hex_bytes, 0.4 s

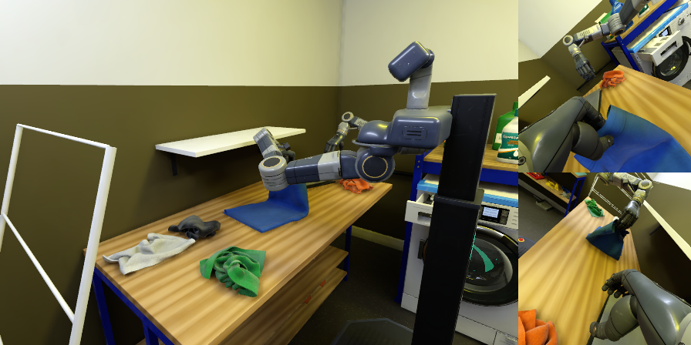R 427 363 1518, 0 100 0, -82 0 -57, 60, tips 15 9 125, 21 84 125, 4 85 125, -13 84 122, -28 87 109. L 139 357 1241, 16 98 14, -72 22 -66, 1, tips 15 -32 124, 21 -48 125, 4 -47 126, -13 -48 122, -28 -49 109. Base. Camera 1354, -1 28 96, 100 3 0

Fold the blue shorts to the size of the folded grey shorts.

8008008008008008005EA8008008008008008008008008008008008008008008008029387C888E7F9805FFF800800800800800800800800800800800800800800800800800800
